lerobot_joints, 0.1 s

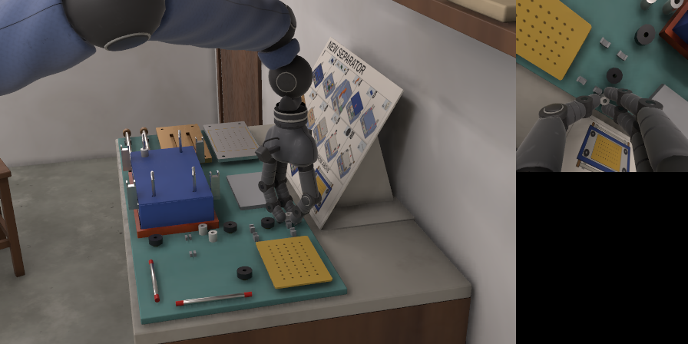R joints 116 24 -120 92 -70 23 33, 837 -121 35, 0 0 -100, -55 84 0, 2, tips 0 -13 176, 15 12 178, -15 10 178. Torso joints 525. Base. Camera 577 -1286 650, 15 90 -41, 98 -18 -2
{"j1.pos": 116.3, "j2.pos": 23.6, "j3.pos": -120.2, "j4.pos": 91.9, "j5.pos": -70.5, "j6.pos": 22.9, "j7.pos": 32.8, "grip.pos": 1, "thumb_x.pos": 0.0, "thumb_y.pos": -13.3, "thumb_z.pos": 175.9, "index_x.pos": 15.2, "index_y.pos": 12.3, "index_z.pos": 177.9, "middle_x.pos": -15.2, "middle_y.pos": 10.3, "middle_z.pos": 177.5, "t1.pos": 524.7, "forward.pos": 0.0, "left.pos": 0.0, "turn_left.pos": 0.0}

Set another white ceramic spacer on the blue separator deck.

{"j1.pos": 117.7, "j2.pos": 23.5, "j3.pos": -120.0, "j4.pos": 92.4, "j5.pos": -70.7, "j6.pos": 24.2, "j7.pos": 33.3, "grip.pos": 0, "thumb_x.pos": 0.0, "thumb_y.pos": -10.5, "thumb_z.pos": 174.8, "index_x.pos": 15.2, "index_y.pos": 7.9, "index_z.pos": 176.3, "middle_x.pos": -15.2, "middle_y.pos": 10.1, "middle_z.pos": 177.6, "t1.pos": 525.2, "forward.pos": 0.0, "left.pos": 0.0, "turn_left.pos": 0.0}
